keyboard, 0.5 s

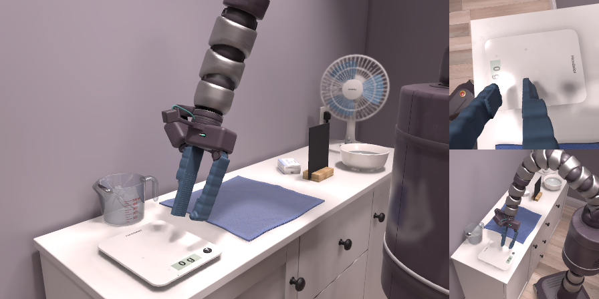R -91 307 704, -28 91 -31, -76 -1 64, 39. Camera 396, 0 24 97, 100 1 0

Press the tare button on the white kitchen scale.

> d25 f17 s31 i6 q6 l5
